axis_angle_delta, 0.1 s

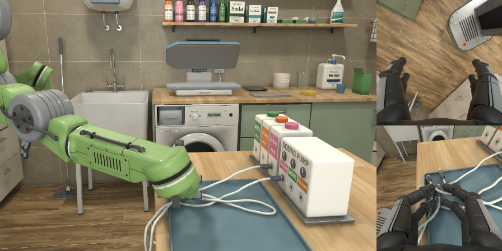R 247 -610 46, 80 24 -54, 29 -96 0, 13, tips 18 -15 147, 18 14 146, -18 14 146, -18 -14 146. L 385 -57 35, 0 0 -100, -86 51 0, 126, tips 18 74 147, 18 -74 147, -18 -74 147, -18 74 147. Base. Camera -430 -879 400, 91 34 -26, 35 -94 1

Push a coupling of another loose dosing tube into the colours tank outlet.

right position: 0.0 0.0 0.0; rotation: 0.13 0.68 -0.73 0.1; gripper: 0.5; thumb: 0.0 0.5 0.0; index: 0.0 -0.4 0.0; middle: 0.0 -0.4 0.0; ring: 0.0 0.4 0.0
left position: 0.0 0.0 0.0; rotation: 0.14 -0.99 -0.07 0.1
base: 0.0 0.0 0.0
